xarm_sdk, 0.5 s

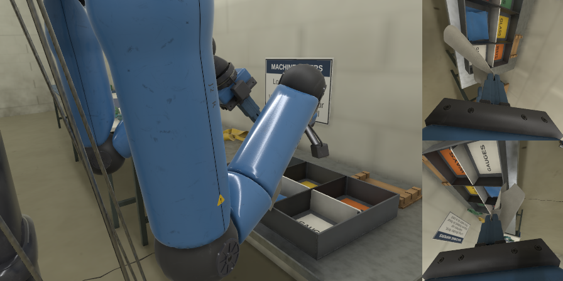R 465 24 284, 39 58 -72, -90 9 -42, 3. L 452 110 342, 62 -13 -77, 77 -6 63, 2. Base. Camera -21 -483 512, 47 83 -29, 86 -51 -5
right.set_servo_cartesian([465.5, 23.6, 283.9, -149.4, 33.8, -77.5])
right.set_gripper_position(25)
left.set_servo_cartesian([451.9, 109.8, 342.0, 140.8, 3.6, 82.3])
left.set_gripper_position(21)
base.move(0.0, 0.0, 0.0)

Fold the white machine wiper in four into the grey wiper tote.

right.set_servo_cartesian([455.1, 6.4, 313.5, -144.2, 18.0, -81.7])
right.set_gripper_position(0)
left.set_servo_cartesian([448.9, 107.8, 339.5, 137.9, 13.2, 76.0])
left.set_gripper_position(0)
